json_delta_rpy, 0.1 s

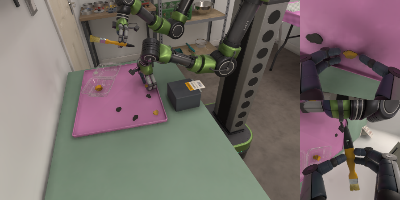R 609 49 1049, 20 89 -41, -24 45 86, 15, tips 0 -16 129, 12 16 130, -12 16 130. L 523 127 845, -1 0 -100, 24 -97 0, 39, tips 0 29 129, 12 -28 131, -12 -27 131. Base. Camera 663 900 1411, -14 -75 -64, -97 25 -7

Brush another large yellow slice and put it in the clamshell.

{"right": {"position": {"x": -0.3, "y": -0.1, "z": 0.2}, "grip": 0.00}, "left": {"position": {"x": -1.0, "y": -0.8, "z": -0.7}, "grip": 0.24, "thumb": {"thumb_x": 0.0, "thumb_y": -1.4, "thumb_z": -0.4}, "index": {"index_x": 0.0, "index_y": 1.3, "index_z": 0.0}, "middle": {"middle_x": 0.0, "middle_y": 1.3, "middle_z": 0.0}}}
